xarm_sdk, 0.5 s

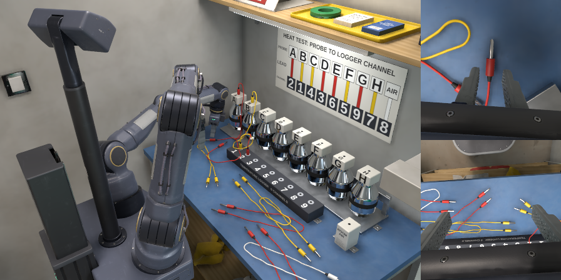R 307 33 346, 0 0 -100, 0 100 0, 110. L 642 430 50, -12 11 -99, 68 73 0, 31. Base. Camera -216 -931 1030, 44 72 -54, 83 -55 -5
right.set_servo_cartesian([307.3, 32.7, 346.0, -179.9, -0.1, 180.0])
right.set_gripper_position(850)
left.set_servo_cartesian([641.9, 429.5, 50.2, -179.8, -9.6, 137.2])
left.set_gripper_position(236)
base.move(0.0, 0.0, 0.0)

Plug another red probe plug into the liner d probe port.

right.set_servo_cartesian([307.1, 32.8, 346.0, -179.9, -0.2, 180.0])
left.set_servo_cartesian([641.0, 430.1, 38.7, -180.0, -5.5, 137.3])
left.set_gripper_position(190)
